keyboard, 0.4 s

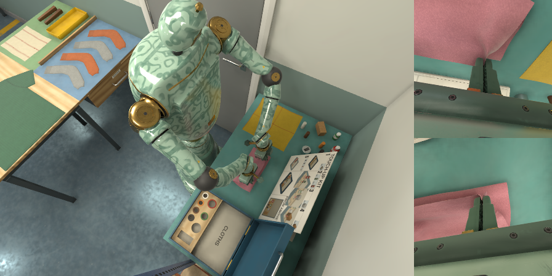R 166 1234 338, 24 96 -14, -54 0 -84, 3. L 256 1234 468, 24 96 -15, 55 -1 84, 3. Base. Camera 1288, -5 90 44, 100 6 0

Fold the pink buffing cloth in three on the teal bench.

R> d5 f20 s4 i4 j5 z2 L> d5 f20 s3 i4 j5 z2
